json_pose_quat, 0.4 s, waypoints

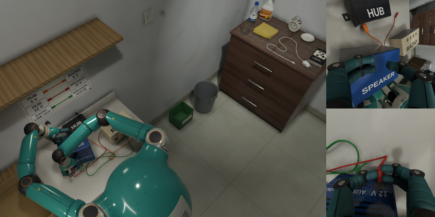R 468 71 36, 2 -11 -99, 42 90 -9, 4, tips 0 -13 129, 12 8 131, -12 9 130. L 577 -32 179, -21 -55 -81, -46 -67 58, 21, tips 0 20 129, 12 -19 131, -12 -17 130. Base. Camera -362 333 1553, 35 -49 -80, -81 -58 0
{"right": {"position": [0.468, 0.071, 0.036], "rotation": [0.020, 0.216, 0.975, -0.051], "gripper": 0.004, "thumb": [0.000, -0.013, 0.129], "index": [0.012, 0.008, 0.131], "middle": [-0.012, 0.009, 0.130]}, "left": {"position": [0.577, -0.032, 0.179], "rotation": [0.307, 0.914, -0.262, -0.027], "gripper": 0.021, "thumb": [0.000, 0.020, 0.129], "index": [0.012, -0.019, 0.131], "middle": [-0.012, -0.017, 0.130]}, "base": [0.000, 0.000, 0.000]}

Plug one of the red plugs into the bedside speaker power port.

{"right": {"position": [0.476, 0.067, 0.036], "rotation": [0.020, 0.220, 0.974, -0.051], "gripper": 0.000, "thumb": [0.000, 0.001, 0.120], "index": [0.012, -0.003, 0.123], "middle": [-0.012, -0.004, 0.123]}, "left": {"position": [0.577, -0.033, 0.169], "rotation": [0.310, 0.914, -0.261, -0.029], "gripper": 0.024, "thumb": [0.000, 0.021, 0.130], "middle": [-0.012, -0.022, 0.132]}}
